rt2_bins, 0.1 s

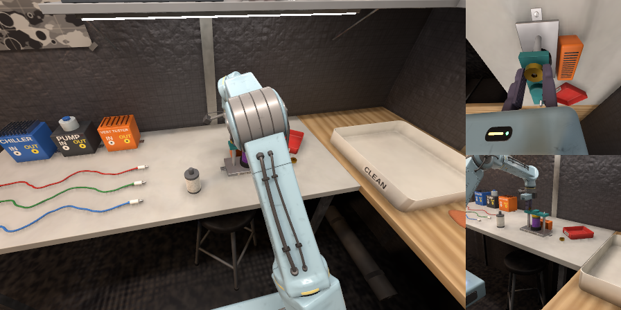R 644 32 986, 0 1 -100, 99 15 0, 27. Base. Head -12 40. Camera 23 167 1425, 75 -16 -64, -21 -98 0

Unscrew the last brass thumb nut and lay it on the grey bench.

0 127 130 128 127 128 173 255 128 128 128 128 128
